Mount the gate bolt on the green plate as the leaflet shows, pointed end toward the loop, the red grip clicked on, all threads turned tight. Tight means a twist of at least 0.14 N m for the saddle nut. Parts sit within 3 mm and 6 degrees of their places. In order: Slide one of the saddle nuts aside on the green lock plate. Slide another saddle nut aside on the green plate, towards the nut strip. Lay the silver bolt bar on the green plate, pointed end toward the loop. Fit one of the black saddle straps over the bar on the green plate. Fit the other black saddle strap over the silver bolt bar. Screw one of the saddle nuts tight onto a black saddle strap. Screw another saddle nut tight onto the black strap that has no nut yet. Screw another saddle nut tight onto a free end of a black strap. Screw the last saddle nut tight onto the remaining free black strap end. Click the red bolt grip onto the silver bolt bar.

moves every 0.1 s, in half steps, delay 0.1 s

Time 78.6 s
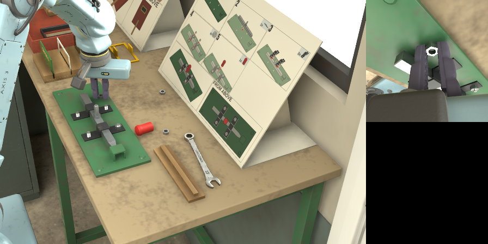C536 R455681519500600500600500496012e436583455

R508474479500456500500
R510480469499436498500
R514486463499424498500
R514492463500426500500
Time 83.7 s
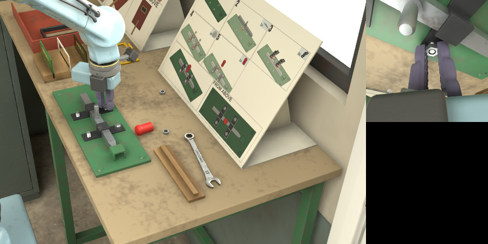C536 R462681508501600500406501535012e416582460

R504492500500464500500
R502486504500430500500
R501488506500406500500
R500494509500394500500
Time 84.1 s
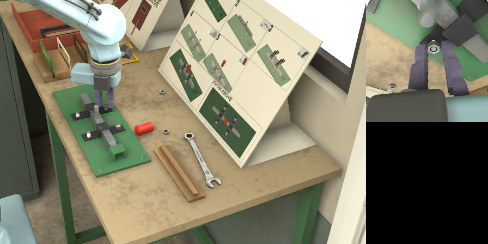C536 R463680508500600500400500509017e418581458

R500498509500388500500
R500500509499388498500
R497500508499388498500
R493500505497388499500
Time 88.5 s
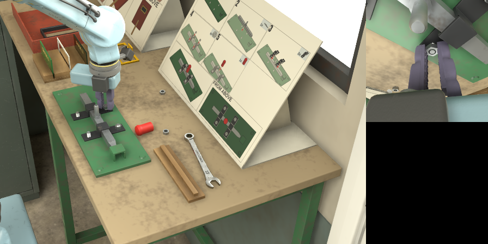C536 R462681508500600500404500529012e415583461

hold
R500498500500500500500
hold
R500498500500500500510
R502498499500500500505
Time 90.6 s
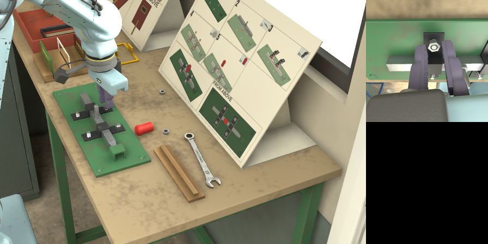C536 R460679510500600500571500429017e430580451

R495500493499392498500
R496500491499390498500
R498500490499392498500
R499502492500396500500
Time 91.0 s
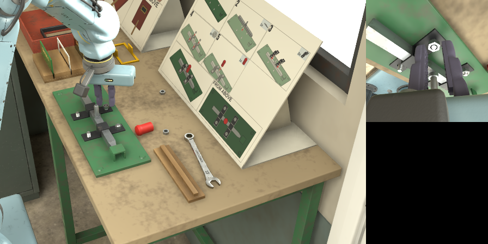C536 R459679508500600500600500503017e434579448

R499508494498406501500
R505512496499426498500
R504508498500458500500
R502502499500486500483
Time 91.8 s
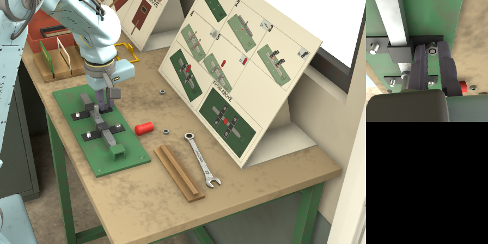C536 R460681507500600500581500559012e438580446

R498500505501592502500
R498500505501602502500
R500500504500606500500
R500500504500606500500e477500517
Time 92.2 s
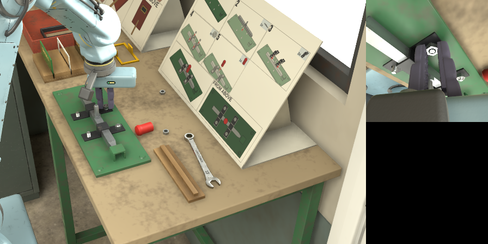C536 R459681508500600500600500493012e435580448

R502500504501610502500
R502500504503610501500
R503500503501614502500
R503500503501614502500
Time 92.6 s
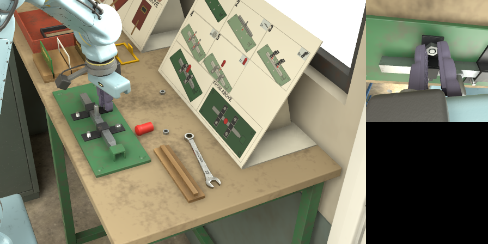C536 R460681509500600500562500422012e430580451

R504500500501612502500
R504500500501612502500
R504500498501612502500
R504500498501612502500
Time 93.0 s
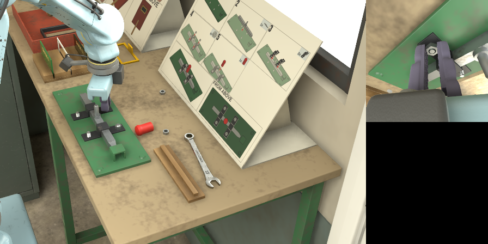C536 R461681510500600500483500402012e427580454

R503500497501614502500
R502500495501616502500
R502500495501616502500e470506516
R499500494503618501500
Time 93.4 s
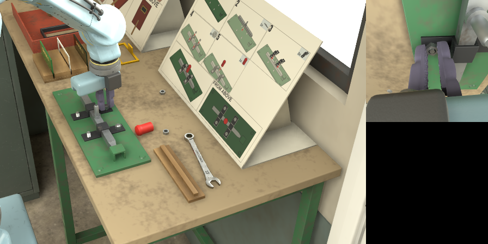C536 R462681509500600500414500450012e422581457

R499500494503612501500
R498500495501598502500
R498500496500576500500
R499500498500538500500
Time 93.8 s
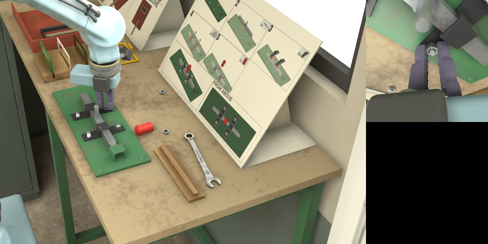C536 R462681508500600500403500526012e416583461

R499500498500510500500
hold
hold
R502500499500500500510
R504500498500494500505
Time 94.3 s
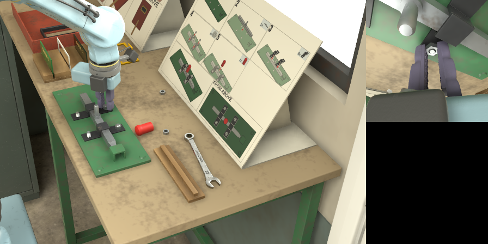C536 R462681508500600500406500535012e414583461

R505494502500464500500
R504488505500430500500
R501490506500404500500
R500496509499388498500
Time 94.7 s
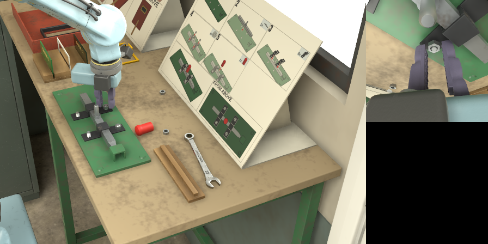C536 R463680508500600500400500510017e417582460

R500498509499384498500
R497500508498388501500
R496500506498388501500
R493500505499388498500
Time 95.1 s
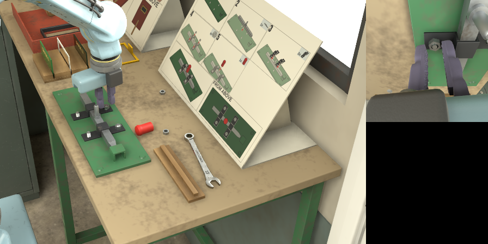C536 R463679510500600500427500431017e422581457

R493500503499388498500
R492500501500388500500
R493500499500388500500
R490500498499388498500
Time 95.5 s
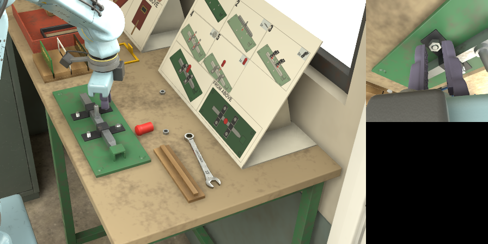C536 R461679511500600500503500400017e427580454

R492500497499390498500
R494500496497388499500
R495500493499390498500
R495500493500392500500
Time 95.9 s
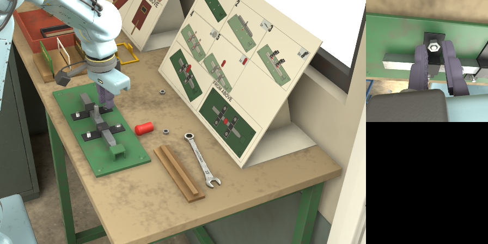C536 R460679510500600500578500437017e431580451

R496500491500394500500
R499500492499394498500
R499502492499394498500
R501508493500406500500
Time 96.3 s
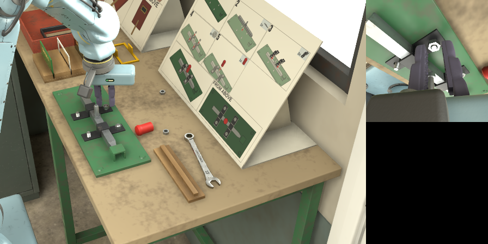C536 R459679508500600500599500513017e434579447

R504512494500426500500
R503510497500458500500
R500504500500486500483
R502500504
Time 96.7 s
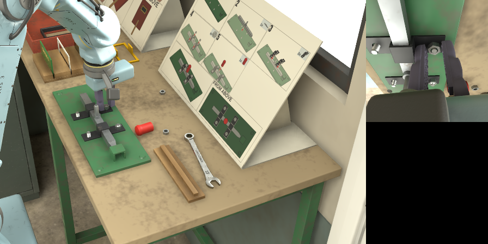C536 R459681507500600500578500563017e438580446

R503500503500508500500
R501500502500538500500
R499500503500572500500
R500500504500592500500
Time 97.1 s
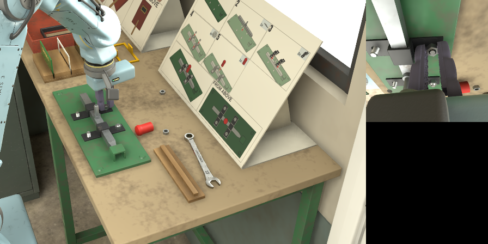C536 R459681508500600500584500554012e437580447

R500500504501602502500
R500500504501608502500e477500517
R502500504500612500500
R502500504500612500500
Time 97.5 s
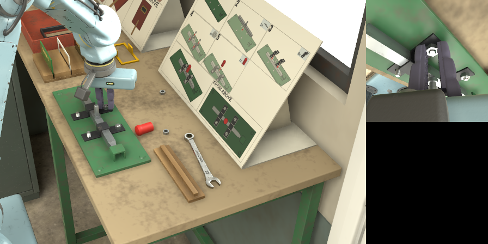C536 R459681509500600500598500482012e433580450

R503500503501612502500
R503500503501614502500
R503500501501612502500
R504500500501612502500
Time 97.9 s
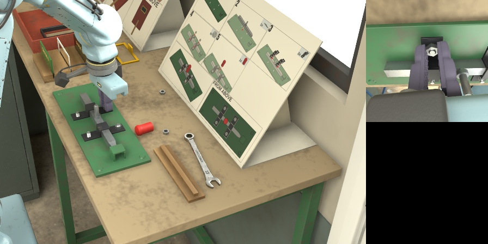C536 R460681510501600500551500414012e429580453

R504500498501612502500
R504500498501612502500
R504500498501612502500
R503500497501612502500
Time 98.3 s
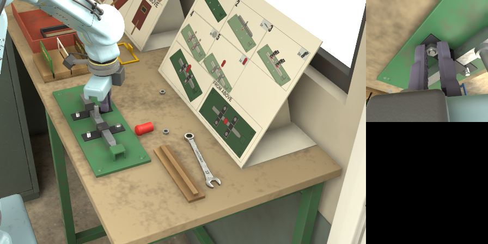C536 R462682510501600500469500405012e425581456

R503500497503616501500
R500500496503616501500
R500500496503618501500e467506519
R500500496503610501500
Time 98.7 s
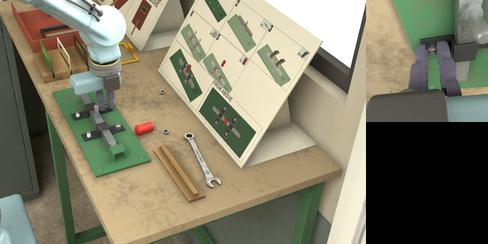C536 R462682509500600500407500462012e420582459

R498500496500596500500
R499500498500570500500
R500500500502534499500
R501500502502510499500
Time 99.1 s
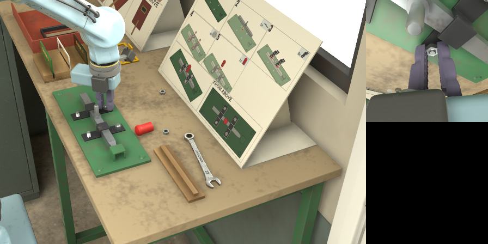C536 R462682508500600499405500531012e414583462

hold
hold
R503500501500498500510
R504498498500492500505
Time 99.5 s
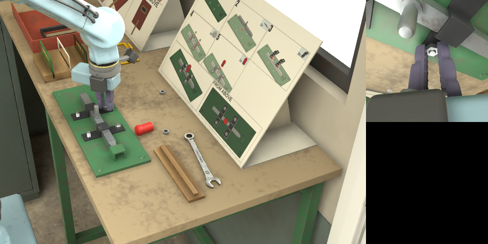C536 R462682508500600500407500536012e413583462

R504494500500462500500
R503488503500430500500
R501490508500404500500
R500496509500388500500
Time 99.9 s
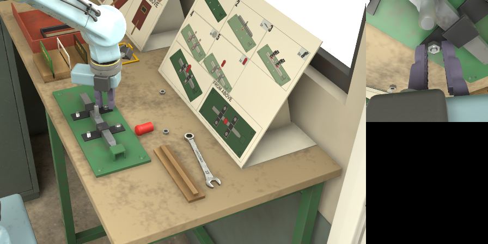C536 R463680508500600500400500510017e416582460

R500498509500386500500
R499498507499386498500
R494500507499388498500
R492502506498388501500
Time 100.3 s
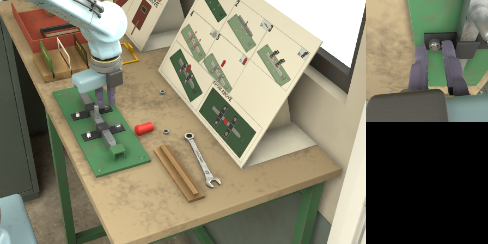C536 R463679510500600500428501431017e422581457

R493500503498386501500
R494500501500390500500
R491500500499390498500
R491500500499386498500
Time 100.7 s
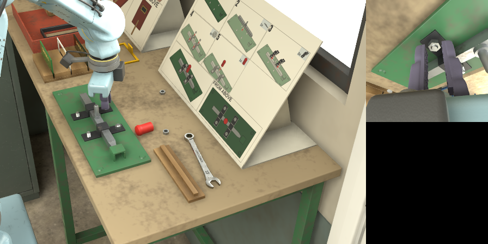C536 R461680510500600500503500400017e427580454

R492500497500388500500
R495500493500388500500
R495500493499388498500
R495500493499392498500
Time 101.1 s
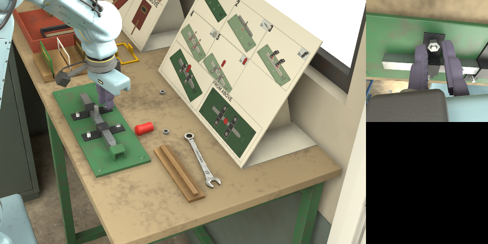C536 R460680510500600500578500437017e430580451

R497500493500392500500
R499500492500392500500
R499502492499396498500
R501508493499406498500
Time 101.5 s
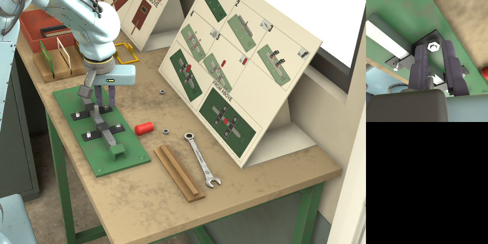C536 R459680508500600500599500513017e434579448

R502512495500426500500
R503510497500456500500
R502502499500486500483
R501500502
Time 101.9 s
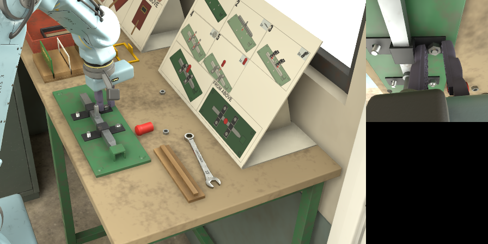C536 R459682507500600500578500563017e437580447

R502500504500510500500
R499500503500538500500
R497500503500570500500
R498500505501592502500e476500515
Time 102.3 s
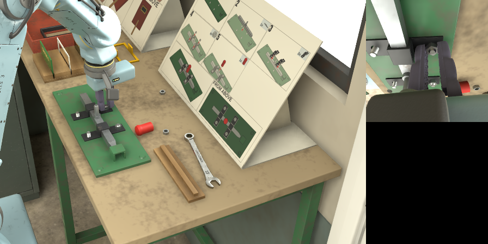C536 R460681507500600500584500554012e437580447

R498500505501604502500
R501500506500610500500
R502500505500610500500
R502500505501612502500
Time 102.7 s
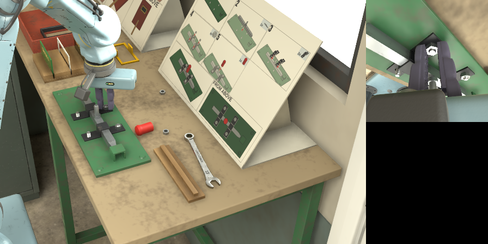C536 R459682509500600500598500482012e432580450

R503500503501612502500
R503500503500612500500
R505500502500612500500
R504500500501612502500
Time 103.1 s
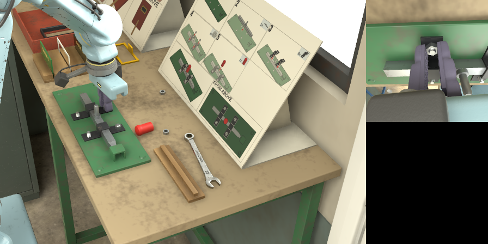C536 R460682510500600500551500414012e428580453

R506500499503612501500
R505500498501612502500
R505500496501612502500
R505500496500612500500
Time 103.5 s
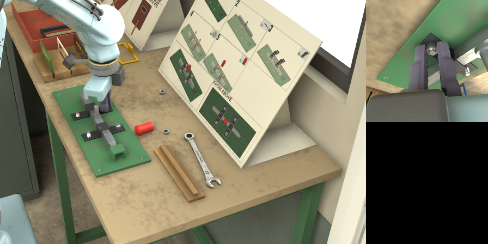C536 R461682510500600500469500405012e424581456

R504500494500616500500
R501500493501618502500
R501500493501618502500e467508519
R499500494501610502500
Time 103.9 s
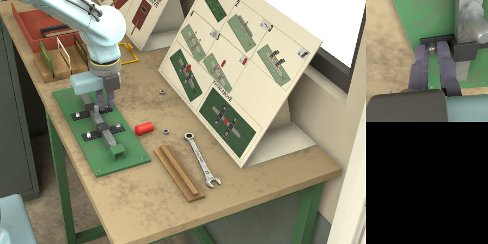C536 R462682509500600500407500462012e419582459

R499500494500596500500
R498500495500570500500
R498500496500534500500
R499500498
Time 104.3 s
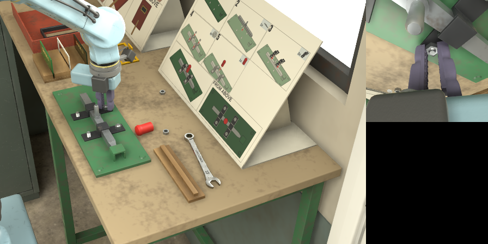C536 R462682508500600500405500531012e413584463

hold
hold
R501500497500498500510
R504500498500494500505
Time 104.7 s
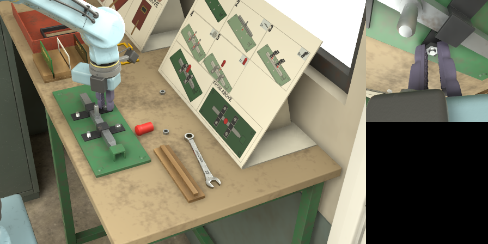C536 R462682508500600500407500535012e413584463

R504494500500464500500
R502490505500428500500
R501490508500404500500
R500494511499388498500
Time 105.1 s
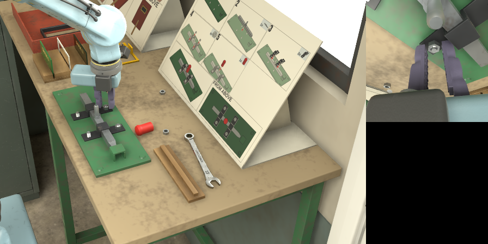C536 R463680508500600500400500500017e415583461

R500498509499384498500
R497500508500386500500
R496500506500388500500
R493500505499390498500
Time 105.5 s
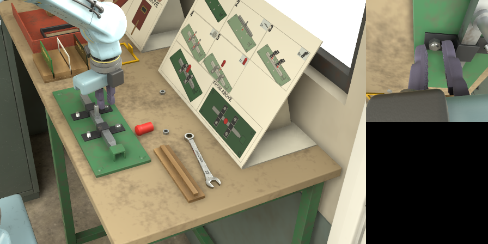C536 R463680510500600500435500424017e421581457

R493500503497388499500
R492500501498386501500
R493500499500388500500
R492500497499388498500
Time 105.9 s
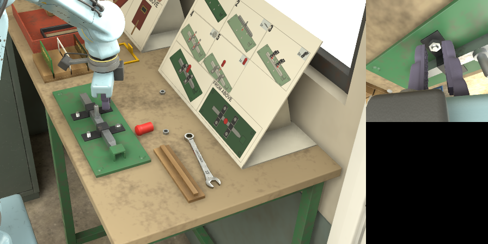C536 R461680511500600500514500401017e426581455

R492500497499388498500
R494500496500388500500
R495500493500388500500
R494500492499390498500
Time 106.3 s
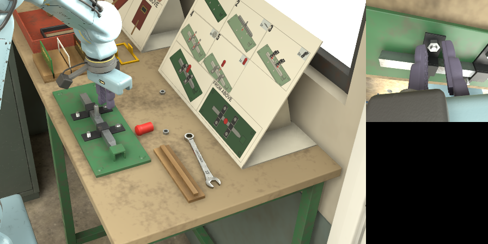C536 R459680510500600500584500445017e430580451

R496500491499392498500
R499500492499394498500
R501502493500394500500
R499508494500406500500
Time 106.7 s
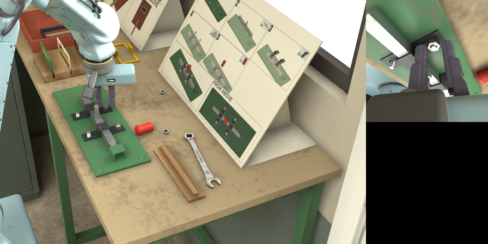C536 R459680508500600500597500524017e434579448

R502512495500426500500
R501508497500458500500
R502504499500488500483
R503502501
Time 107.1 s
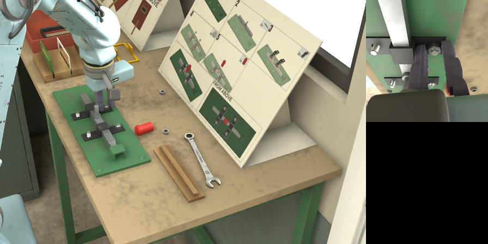C536 R459682507500600500577500564017e437580447

R503500503500508500500
R501500502500538500500
R499500503500570500500e480500513
R500500504500592500500
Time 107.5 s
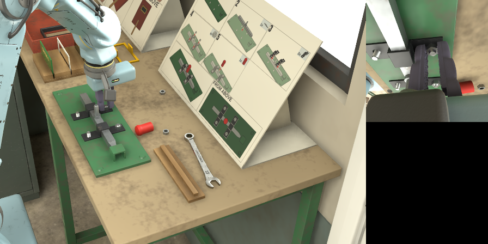C536 R459682508500600500588500547012e437580447

R500500504501604502500
R500500504501608502500
R502500504501610502500
R502500504501612502500
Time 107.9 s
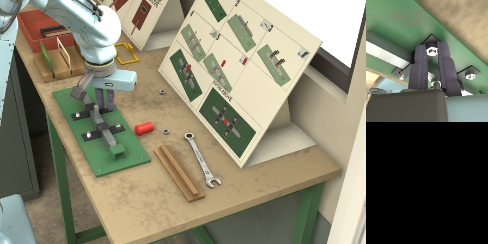C536 R459682509500600500596500472012e432580450

R503500503501612502500
R503500501501614502500
R504500500501614502500
R504500500501612502500
